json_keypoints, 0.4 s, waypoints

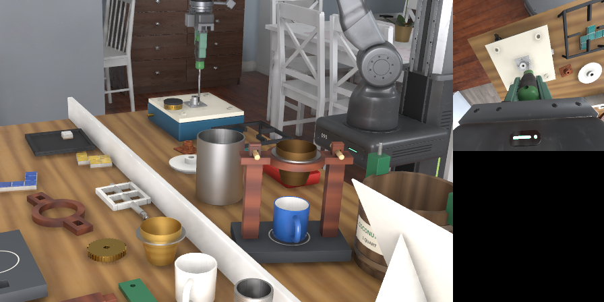R 441 -355 1018, 0 0 -100, 21 98 0, 33. Base. Camera 1314 1323 1403, -47 -81 -34, -87 49 4
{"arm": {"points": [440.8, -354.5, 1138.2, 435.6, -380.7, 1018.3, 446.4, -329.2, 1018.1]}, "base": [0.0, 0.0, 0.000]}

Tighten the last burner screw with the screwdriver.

{"arm": {"points": [443.7, -355.7, 1138.7, 450.1, -363.7, 1018.7, 436.3, -348.5, 1018.7]}}
